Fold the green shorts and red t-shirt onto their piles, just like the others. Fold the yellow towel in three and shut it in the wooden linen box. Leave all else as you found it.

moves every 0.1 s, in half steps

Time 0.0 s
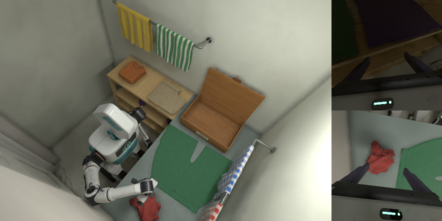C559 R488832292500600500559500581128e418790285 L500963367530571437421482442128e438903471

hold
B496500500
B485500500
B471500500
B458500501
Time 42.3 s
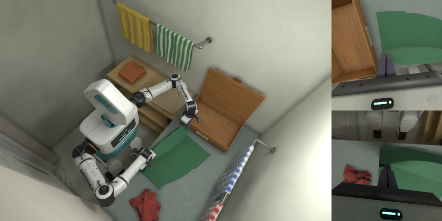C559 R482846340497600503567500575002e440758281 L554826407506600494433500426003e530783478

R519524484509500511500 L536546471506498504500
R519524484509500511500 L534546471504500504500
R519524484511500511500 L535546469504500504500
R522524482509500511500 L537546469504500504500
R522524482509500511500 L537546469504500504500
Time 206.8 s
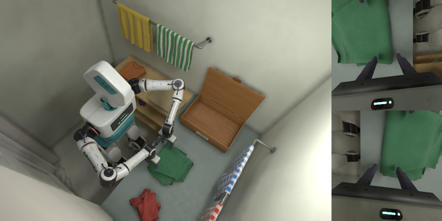C559 R492864349507600495580491441073e437770304 L520865387507600494420509559074e533768457

hold
hold
R500506500 L500506500
R500512500 L500512500502500500500
R500520500 L500520500
R500524500 L500524500
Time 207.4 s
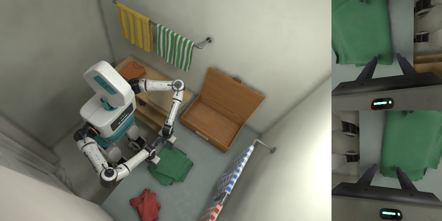C559 R492867349507600495580491441073e438771304 L520867387507600495420508559074e533769456

R500526500 L500526500
R500526500 L500526500
R500522500 L500522500
R500516500 L500514500
L500506500
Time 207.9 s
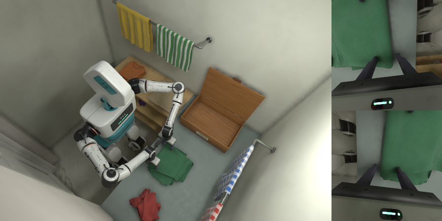C559 R492873349507600495580491441073e439775305 L520873387507600495420508559074e534772455

hold
R502500500
hold
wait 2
R500502500 L500502500
R500504500 L500506500
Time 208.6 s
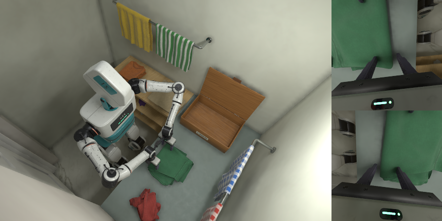C559 R492874349507600495580491441073e439775305 L520873387507600495420508559074e534773455

R500508500 L500508500
R500508500 L500508500
R500508500 L500508500
R500508500
R500510500 L500506500
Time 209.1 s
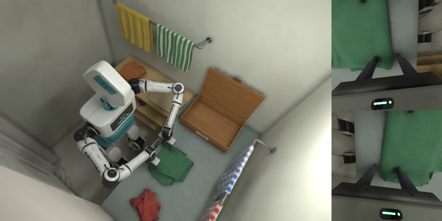C559 R492875349507600495580491441072e440776305 L520875386507600495420509559074e534774454

hold
L500506502
L500506502
L500506500
L500508500
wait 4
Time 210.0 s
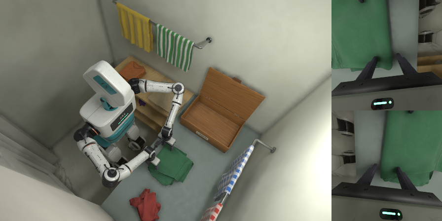C559 R492875349508600494580490441072e440776305 L520875386508600495420509559074e534774454

R500506500502500502496 L502506500502500500496
R502506498
R502508496502500502493 L504508498502500502492
R504506496
R502508498502500502495 L506506497500500502488
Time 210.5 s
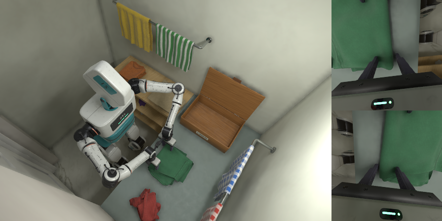C559 R494875348508600494580490441061e440776305 L521875386508600494420510559062e534774454

R502508498 L502506500502500502500
R500508498502498502497 L502508500502500502497
R502508498 L504508498
R500508498502500502495 L502508500502500502496
R502508498 L504508498
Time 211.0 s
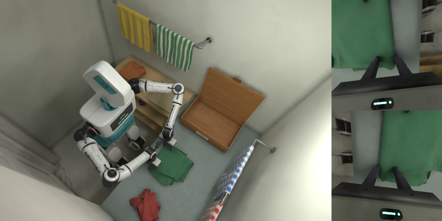C559 R494875348508600494580490441053e440776305 L521875385508600494420510559055e534774454

R500510498502500502496 L502508500502500502495
R502510498 L504508498
R500510498502500502496 L502508500502500502496
R502510498 L502508498
R500510498502500504496 L502508500502500502496
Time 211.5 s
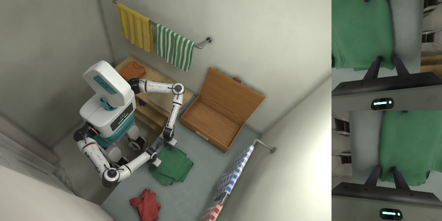C559 R495875347508599494580490441042e440776305 L522875384508600494420510559043e534774453

R502510498 L504508498
R500510498502500502496 L502508500502500502495
R502510498 L502508498
R502510498502500502495 L502508500502500500496
L504508498
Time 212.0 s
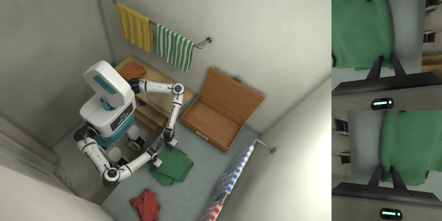C559 R496875347508600495580491440035e440777305 L523875384508599494420510559036e534774453

R502512496500500502496 L504508498502500502495
R502510496 L504508498
R502510496502500502495 L504508498502500502495
R504510496 L504508498
R504508496500500502495 L504508498502500500495
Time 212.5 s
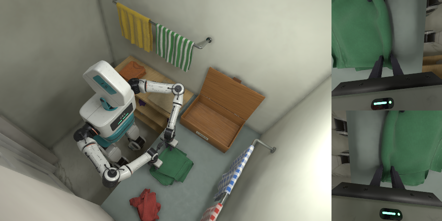C559 R497875346507600495580491441025e440777305 L524875383507600495420509559024e534775453

R504508494 L506508498
R504510494500500500490 L506508498502500500490
R502508496500500500490 L504508498502500500490
R500510496500500500491 L504508498500500500492
R500510496500500502491 L504508500500500500492
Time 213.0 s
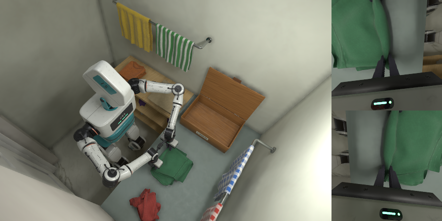C559 R497874346508600495580491441014e440777305 L524874383507600495420509559014e534774452

R500510496500500502493 L504510500502500500493
R500510496500500500493 L504508500502500500493
R500510496500500500493 L504508500500500500494
L504510500500500500494
L504510500502500500494
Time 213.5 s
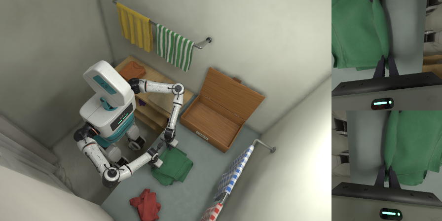C559 R497874346508600495580491441012e440777305 L524874383507600495420509559012e534774453

hold
hold
R500508496 L504506500
R500504496500502502500 L506502500
R500496494 L506496500500498500500
R500488494 L506488498
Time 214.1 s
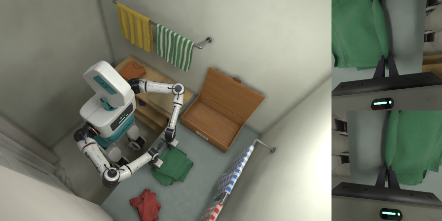C559 R497874346507600495580491441010e440776305 L524874383507600495420508559012e534774453

R498480494500500502495 L506478498
R500472494 L506470498
R500468496 L506466500
R500466496498500500500 L506466498498500498500
R502464494 L506466498
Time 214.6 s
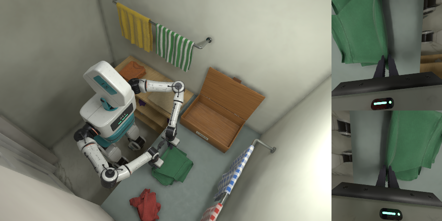C559 R498866345507600495580491441008e438772304 L526866382508600494420509559011e533770455

R502466494498500500500 L506466500500500498500
R502466494496500498500 L506464498498500498500e496474504
R501466492 L506466498498500496500e496476504
R501466492 L508466501e497482508
R503468492498502500500 L508468501500500498500
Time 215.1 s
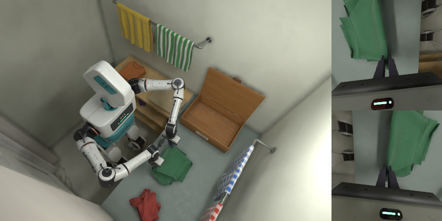C559 R499856344509599494580489441008e436767304 L527856382510599493420512559011e533765457

R503472492496502498500 L508472501
R501478492 L506478500500500498500
R498486494 L506484502
R498492496 L504492502500498498500
L504496502
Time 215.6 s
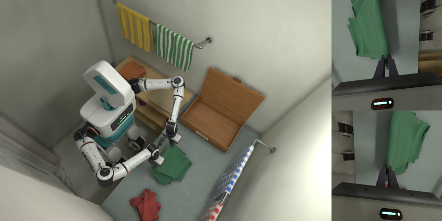C559 R500851343511599493579487441008e435764304 L528851381511599492420514558011e532763458

R498500496498500500500
L504500504500500500500
hold
hold
R496496496 L502496504
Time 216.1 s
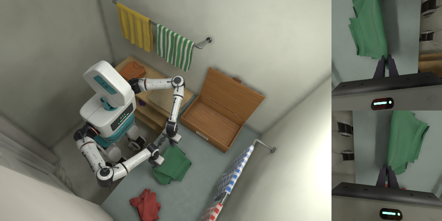C559 R500851343511599492579487441008e435764304 L528850381511599491420514558011e532763458

R498488496 L502488502
R498476496496500500500 L502476502500500498500
R500464496496500498500 L502466500500500496500
R500452496494500498500 L502454500498500494500
R500444496492498495500 L500444496497500492500e489466507
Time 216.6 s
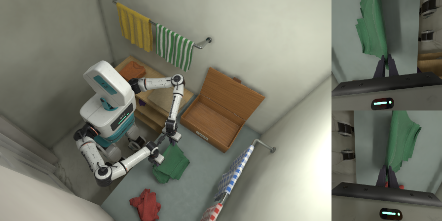C559 R500843343513599490579484441008e434760304 L528843381514599490420517558011e531759459

R502438494491496489500e482462503 L500438494495496490500
R505434490491494485500e474458500 L499436492491494485500
R507434489489492483500 L497436488489492483500
R507434487489492483500 L497436486489492483500
R507434483489492483500 L497436486491492483500
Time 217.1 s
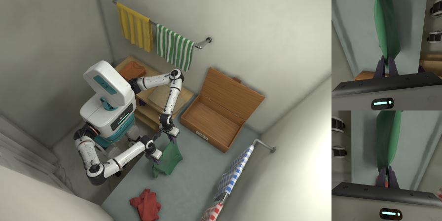C559 R502825340527595483579468448007e427750303 L528825378528595484421532552011e528749461

R506436478489492483500 L495436484491492483500
R506438476489492483500 L493438483489492483500
R506438474489492483500 L491438481489494483500e477462492
R504440472489492485500 L491440481491494483500e475460488
R504444470489492485500 L491444481491494485500e477466486
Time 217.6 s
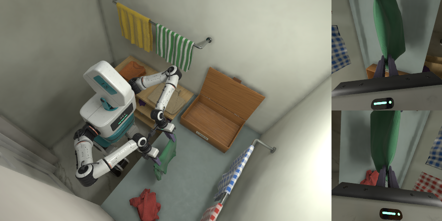C559 R503810334541588477577453457007e417745301 L527810374542588478423547544011e522739458

R504452474491494487500 L493454483491494487500
R502462480493496489500 L495464488493494489500
R501476486495498492500 L497474492
R501486490 L498484494498498496500
R502492494498500498500
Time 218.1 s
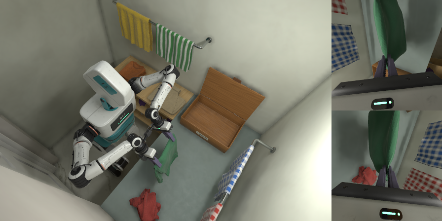C559 R504800329550582474574443463007e411744299 L525800370551583475426556537008e518735456

L500498500
hold
hold
hold
hold
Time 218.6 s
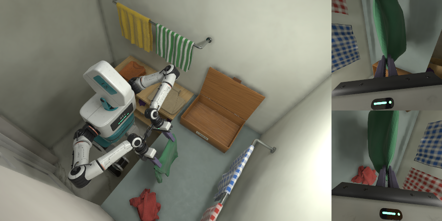C559 R504799328551582474574443463007e411744299 L525799370552582475427557537008e518734455

hold
L500500502
hold
hold
hold
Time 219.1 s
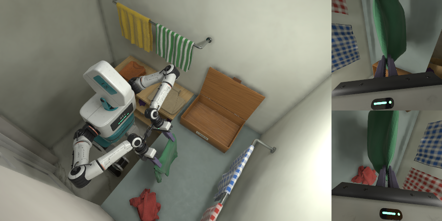C559 R504799328551582474574443463007e411744299 L525799370552582475427557537008e518735456

hold
hold
hold
hold
hold
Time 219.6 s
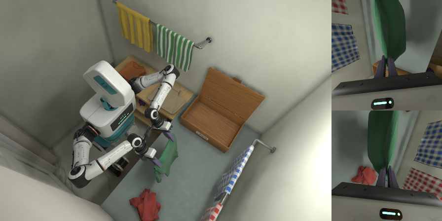C559 R504799328551582474574443463007e411744299 L525799370552582475427557537008e518735456

hold
hold
hold
hold
hold
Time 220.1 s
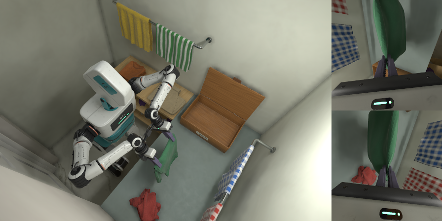C559 R504799328551582474574443463007e411744299 L525799370552582475427557537008e518735456

hold
hold
hold
hold
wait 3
B499500504
